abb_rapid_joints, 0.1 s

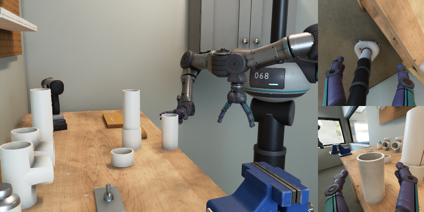R joints 83 129 27 126 -129 53 81, 160 -316 104, 98 18 -1, 18 -98 0, 79, tips 0 -45 96, 8 46 97, -8 45 97. L joints 110 2 73 98 109 72 0, 272 -46 142, 0 0 -100, 0 -100 0, 83, tips 0 50 96, 8 -49 97, -8 -49 97. Torso joints 398. Camera 1221 254 362, -85 -50 -18, -51 86 0
T_ROB_R: MoveAbsJ [82.9,128.9,26.8,126.2,-128.5,53.3,81.3], vmax, fine, tool0;
T_ROB_R: g_MoveTo 79.4;
T_ROB_R: Set_thumb [0.0,-45.1,96.2];
T_ROB_R: Set_index [7.6,46.1,97.2];
T_ROB_R: Set_middle [-7.6,45.1,96.9];
T_ROB_L: MoveAbsJ [110.2,1.6,72.8,98.0,108.7,71.7,0.2], vmax, fine, tool0;
T_ROB_L: g_MoveTo 83.2;
T_ROB_L: Set_thumb [0.0,50.0,96.0];
T_ROB_L: Set_index [7.6,-49.3,96.7];
T_ROB_L: Set_middle [-7.6,-49.3,96.7];
Set_torso [397.7];

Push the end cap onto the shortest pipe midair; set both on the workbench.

T_ROB_R: MoveAbsJ [89.0,126.9,26.6,127.9,-123.5,46.9,77.9], vmax, fine, tool0;
T_ROB_R: g_MoveTo 72.7;
T_ROB_R: Set_thumb [0.0,-40.2,96.8];
T_ROB_R: Set_index [7.6,42.3,97.9];
T_ROB_R: Set_middle [-7.6,40.8,97.5];
